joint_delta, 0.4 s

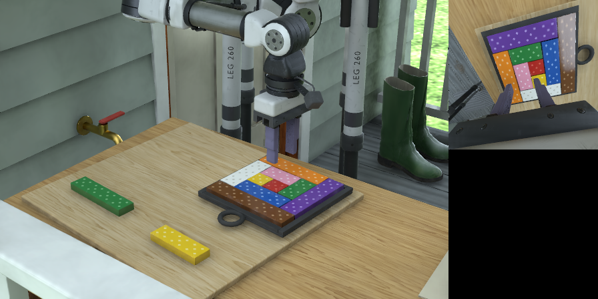R joints 60 103 -83 120 -76 89 6, 654 10 85, 1 0 -100, 81 -58 1, 43. Torso joints 519. Camera 1885 86 720, -88 -13 -46, -14 99 -1

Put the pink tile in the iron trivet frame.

R537547616519599560516545
